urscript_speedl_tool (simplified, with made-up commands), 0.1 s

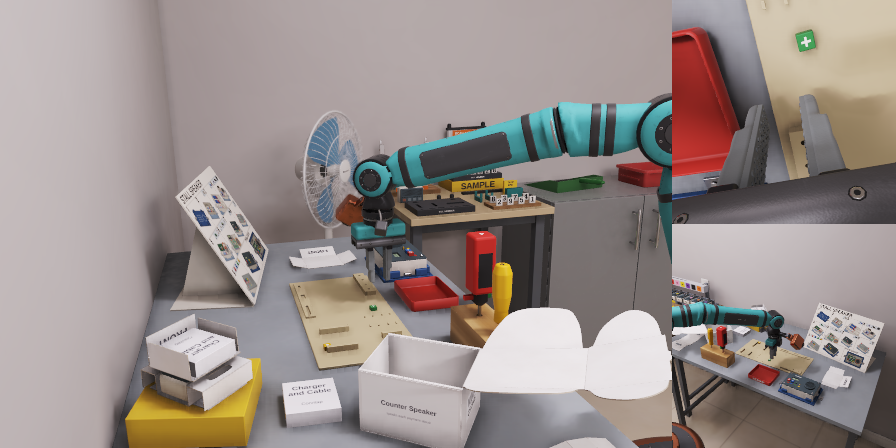R 79 443 1209, 0 100 1, -97 1 -24, 24. Camera 515, -1 26 97, 100 4 0

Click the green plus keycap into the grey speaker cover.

speedl(in_tool([0.045, 0.038, 0.058, 0.00, 0.00, 0.00]), a=5)
rq_move(199)
